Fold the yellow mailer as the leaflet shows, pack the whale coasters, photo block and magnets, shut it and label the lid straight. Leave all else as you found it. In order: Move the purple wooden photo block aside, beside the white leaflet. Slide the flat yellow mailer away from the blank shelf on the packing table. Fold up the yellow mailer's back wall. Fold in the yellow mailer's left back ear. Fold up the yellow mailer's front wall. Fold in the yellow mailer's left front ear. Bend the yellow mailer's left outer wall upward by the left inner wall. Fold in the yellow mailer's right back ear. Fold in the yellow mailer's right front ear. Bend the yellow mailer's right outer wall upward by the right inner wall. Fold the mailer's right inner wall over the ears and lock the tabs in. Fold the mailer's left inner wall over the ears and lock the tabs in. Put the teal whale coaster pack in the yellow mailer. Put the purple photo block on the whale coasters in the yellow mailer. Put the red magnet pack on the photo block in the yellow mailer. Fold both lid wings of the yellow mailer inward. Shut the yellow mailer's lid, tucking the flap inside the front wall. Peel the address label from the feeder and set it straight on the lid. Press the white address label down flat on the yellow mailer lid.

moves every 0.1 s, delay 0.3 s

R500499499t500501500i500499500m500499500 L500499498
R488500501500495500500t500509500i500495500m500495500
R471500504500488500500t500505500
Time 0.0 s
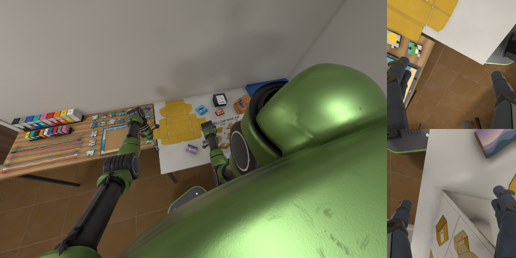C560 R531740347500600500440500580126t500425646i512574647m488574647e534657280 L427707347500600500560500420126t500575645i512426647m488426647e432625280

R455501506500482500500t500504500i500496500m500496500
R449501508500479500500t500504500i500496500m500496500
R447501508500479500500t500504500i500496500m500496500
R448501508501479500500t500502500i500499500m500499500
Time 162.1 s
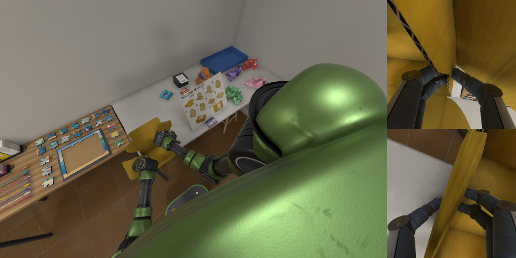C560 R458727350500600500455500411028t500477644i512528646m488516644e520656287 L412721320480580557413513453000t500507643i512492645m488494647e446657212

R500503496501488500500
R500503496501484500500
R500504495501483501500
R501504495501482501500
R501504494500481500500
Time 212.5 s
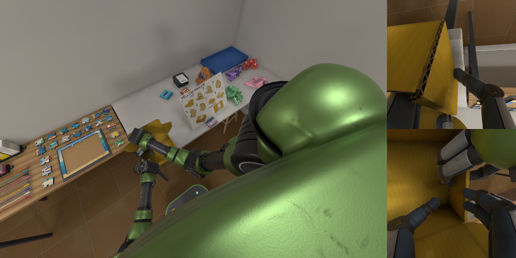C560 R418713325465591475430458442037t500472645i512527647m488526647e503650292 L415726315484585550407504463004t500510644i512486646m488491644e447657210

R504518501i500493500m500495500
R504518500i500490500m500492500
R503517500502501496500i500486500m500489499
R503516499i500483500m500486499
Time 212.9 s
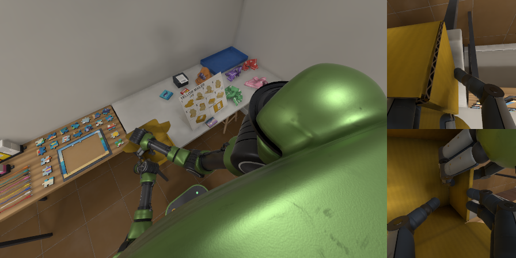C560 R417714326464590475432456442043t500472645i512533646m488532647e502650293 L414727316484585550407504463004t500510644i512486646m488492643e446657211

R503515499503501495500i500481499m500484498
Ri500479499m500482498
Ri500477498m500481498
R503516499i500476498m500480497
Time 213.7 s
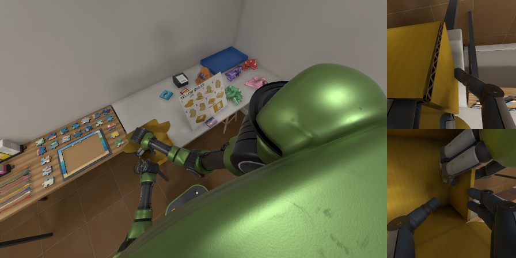C560 R417714327463589474432455442043t500472645i512533647m488532647e502651293 L414727316484585550407504463004t500511645i512487646m488492643e446658212

Ri500477496m500482496 L500500500
hold
R504519501505501494500i500477496
R505520502505501493500 Li500507498
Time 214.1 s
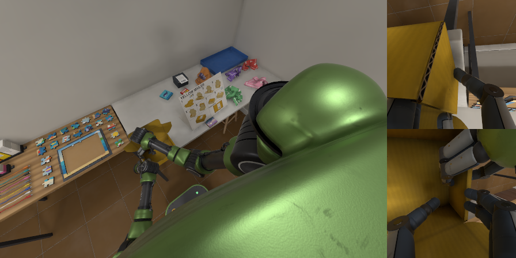C560 R417714327463589474432455442038t500472645i512528647m488527647e502651294 L414727316483585550407504463004t500510644i512486646m488491644e445658212

R506521502506502492500
R507522502
R507524502506502493500i500476496
R507525502
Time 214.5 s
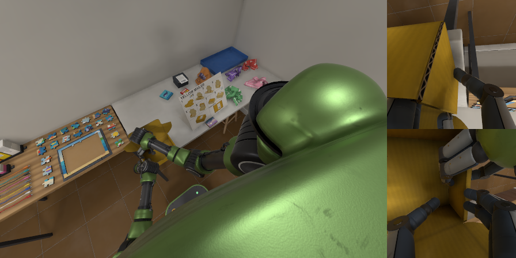C560 R417714327464590474432456441037t500472645i512528647m488526647e502650294 L414727316483585550407504463004t500510644i512486646m488491644e446658212

Ri500474495m500482496
R506525502m500481496
Ri500473495
Ri500472494m500480495
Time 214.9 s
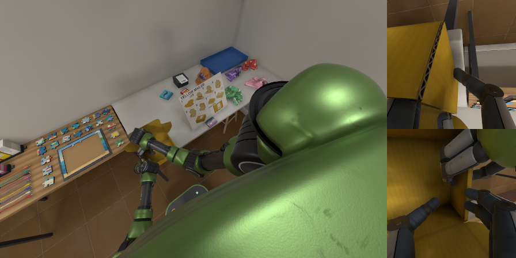C560 R417714327466591476431458441039t500472645i512529647m488528647e502650294 L414727316483585550407504463004t500510644i512486646m488491644e445658213

Lt500485493
Ri500471494
hold
R506520502504501494500i500470494m500479495
R504509501503501496500i500470493
R506496501502501498500i500469492 L500499500
R512482504501500499500m500498499
R520468508501499501500i500494498m500513503
R531462513i500517505m500516504
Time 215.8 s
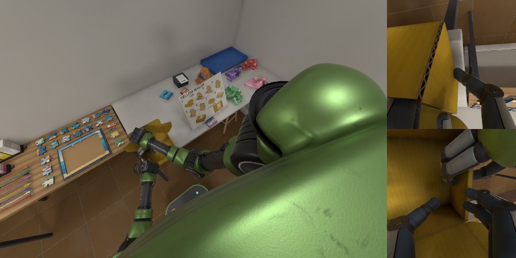C560 R418713327466591475431458441034t500472645i512530648m488518645e502650294 L414727316484585550407504463004t500510644i512486646m488491644e446658212

R539464517i500523506 L500499501
R543469523m500506501 L495500507
R544474527i500510501 L490500513
R545479530 L487500517500499500500
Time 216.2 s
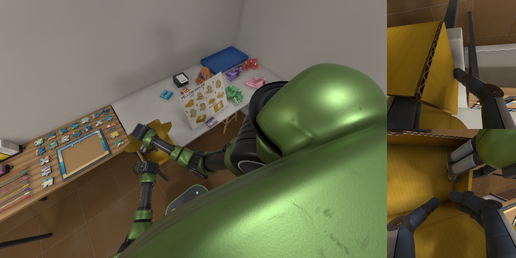C560 R425705328465590475432458441024t500473645i512508643m488520645e509652291 L415726315484585550407504463004t500510644i512486646m488491644e447657210

R539484527i500502500 L487501516
R525491516 L487500517
R511496506 L488500516t500486494
L487500516501499500500
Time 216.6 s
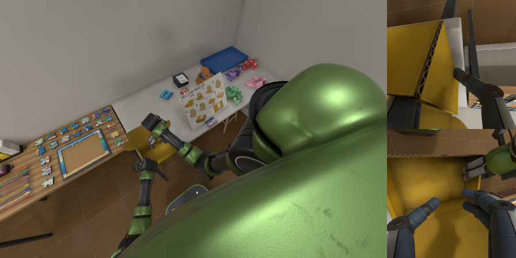C560 R440695338465591476432458440036t500473645i512525646m488525647e516654291 L411726319484585549407504463004t500510644i512486647m488491644e446657214

L489499513
L493500508
hold
hold
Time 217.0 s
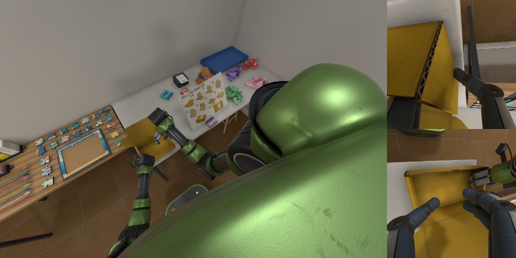C560 R446692342465591476432458440036t500473645i512526646m488526647e518655291 L407726325483585549408504462004t500510644i512486646m488491644e445657221

hold
hold
hold
R500500499
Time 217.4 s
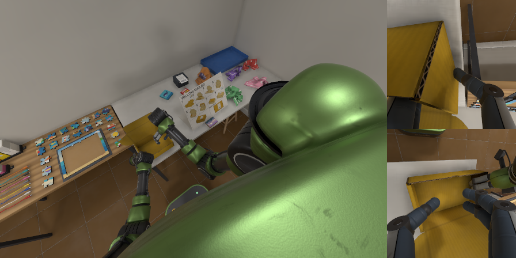C560 R446692342466591476432458440036t500473645i512526646m488526647e518655291 L405726327483585549408504461004t500510644i512486646m488491644e444657224

L501500498
hold
hold
L500500499
hold
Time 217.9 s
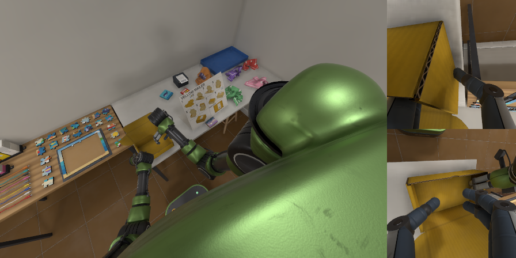C560 R446693342466591476432458440036t500473645i512526646m488526647e518655291 L405727327483585549408504461004t500510644i512486646m488491644e444657224

R501499500t500498500i500503500m500503500 Lt500488495i500506498m500517490
R513494510501501499500t500489500i500511500m500512500 Lt500495498i500502499m500508496
R529487523503502498500t500481500i500519500m500520500 L500499499t500501500i500499500m500499500
R541482533505502497500t500475500i500525500m500525500 Lt500502500i500498500m500498500
R546481537505502497500t500473500i500527500m500527500 Lt500503500i500497500m500498500
R546481537505502496500t500479500i500521500m500524500 Lt500504500i500496500m500497500
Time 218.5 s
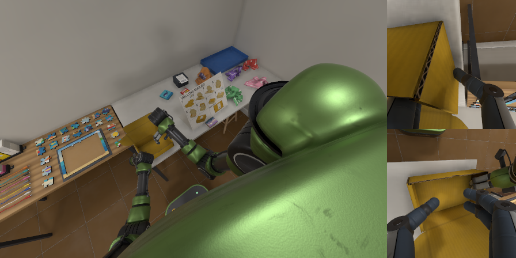C560 R447692343466591476431458440042t500470645i512529647m488529647e518655291 L405727327483585549408504461005t500510644i512486646m488490644e444657224

R546480537505503496500t500485499i500516499 L501498499t500513501i500492500m500489501
R546480537506503496500 L503487497499499498500i500494500m500488502
R546480538506503496500t500496500 L505473494497497494500m500492502
R546480538506502496500 L507461492496496491500m500496501
